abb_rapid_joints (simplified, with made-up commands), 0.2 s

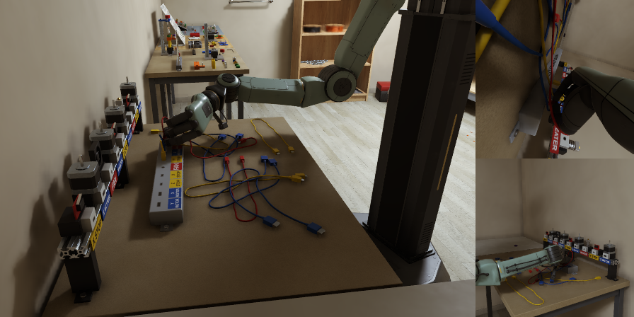R joints 15 17 79 66 -49 -141, 789 -31 53, 93 -12 -36, 16 98 10, 0, tips 20 45 128, 25 69 131, 8 54 76, -13 52 68. Torso joints 599. Base. Camera 979 885 434, -37 -82 -43, -91 41 -1
MoveAbsJ [14.8,17.4,79.5,66.0,-49.4,-141.2], v10, fine, tool0;
g_MoveTo 0.0;
Set_thumb [19.8,44.5,127.7];
Set_index [25.0,69.0,130.8];
Set_middle [8.1,53.9,76.2];
Set_ring [-13.4,52.1,67.6];
Set_torso [599.4];
Set_base [0.0,0.0,0.0];

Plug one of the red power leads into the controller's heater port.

MoveAbsJ [14.9,17.4,78.2,66.8,-49.1,-142.5], v40, fine, tool0;
Set_thumb [25.9,65.0,115.8];
Set_index [28.8,47.9,116.6];
Set_middle [8.1,53.1,76.7];
Set_ring [-13.4,52.2,67.6];
